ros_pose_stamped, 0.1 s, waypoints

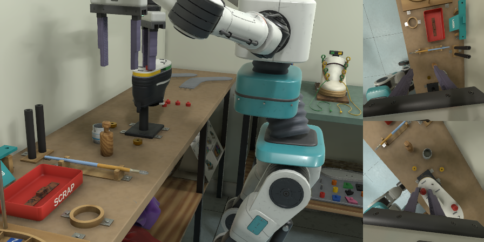R 412 89 237, 0 0 -100, 70 -72 0, 29. L 392 362 291, 0 0 -100, 100 -1 0, 70. Base. Camera -19 1282 485, 24 -91 -32, -96 -27 4
right_pose: {position: {x: 0.4124, y: 0.0893, z: 0.2369}, orientation: {x: 0.927, y: 0.375, z: 0.000, w: 0.001}}
right_gripper: {position: 0.0294}
left_pose: {position: {x: 0.3924, y: 0.3622, z: 0.2914}, orientation: {x: 0.711, y: 0.703, z: 0.000, w: 0.001}}
left_gripper: {position: 0.0698}
base: {forward: 0.0000, left: 0.0000, turn_left: 0.000}

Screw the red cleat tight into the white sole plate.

right_pose: {position: {x: 0.4123, y: 0.0902, z: 0.2358}, orientation: {x: 0.646, y: 0.763, z: 0.001, w: 0.001}}
left_pose: {position: {x: 0.3927, y: 0.3620, z: 0.2916}, orientation: {x: 0.708, y: 0.706, z: 0.000, w: 0.000}}
